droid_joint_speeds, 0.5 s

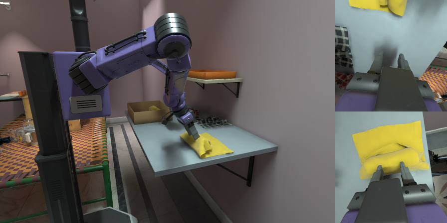R joints 121 39 36 124 -107 -59 115, 490 -189 863, 47 -5 -88, -6 -100 2, 48. L joints 113 15 57 91 -44 -77 -7, 498 29 913, 0 0 -100, -100 5 0, 43. Torso joints 739. Base. Camera 82 -882 1191, 36 90 -26, 93 -37 -1

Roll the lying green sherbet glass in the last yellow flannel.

[0.00, -0.03, 0.02, -0.10, 0.07, 0.05, -0.11, 0.48, 0.00, 0.00, 0.00, 0.00, 0.00, 0.00, 0.00, 0.55, 0.000, 0.000, 0.000, 0.000]
